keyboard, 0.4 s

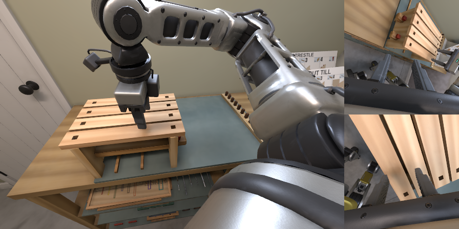R -74 217 255, -2 98 18, 3 -18 98, 53. L -384 134 106, 42 72 55, 75 -62 23, 44. Base. Camera 460, 0 64 76, 100 0 0

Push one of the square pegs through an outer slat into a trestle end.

R> d89 f10 w37 k2 e15 j1 x8
